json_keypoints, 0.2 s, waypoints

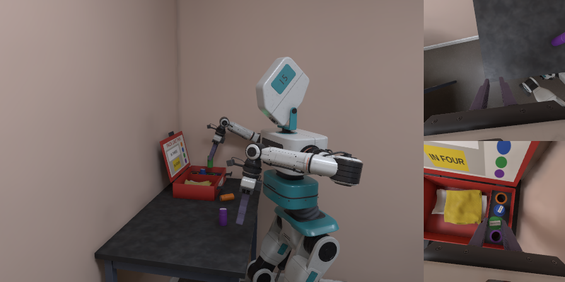R 247 -637 172, 30 -16 -94, -49 -87 -1, 37. L 417 285 172, 20 -2 -98, -50 -86 -9, 29. Base. Camera 836 1263 669, -29 -94 -19, -95 30 0
{"right": {"points": [210.4, -618.1, 284.7, 260.7, -612.8, 172.3, 232.9, -662.1, 171.8]}, "left": {"points": [392.5, 287.5, 289.5, 404.5, 264.1, 169.9, 429.0, 305.9, 174.1]}, "base": [0.0, 0.0, 0.000]}

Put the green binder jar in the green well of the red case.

{"right": {"points": [201.1, -633.0, 258.4, 242.0, -644.6, 145.8, 232.1, -662.0, 145.7]}, "left": {"points": [392.6, 287.5, 289.7, 404.6, 264.2, 170.1, 429.1, 306.1, 174.3]}}
